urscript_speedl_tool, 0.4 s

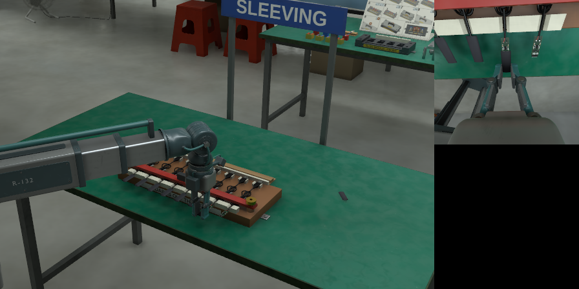R -37 857 1288, -1 100 0, 84 0 -55, 16. Base. Camera 903, 0 45 89, 100 -1 0

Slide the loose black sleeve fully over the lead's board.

speedl(in_tool([0.042, 0.001, -0.001, 0.01, -0.02, 0.00]), a=5)
rq_move(221)
set_base([0.000, 0.000, 0.000])
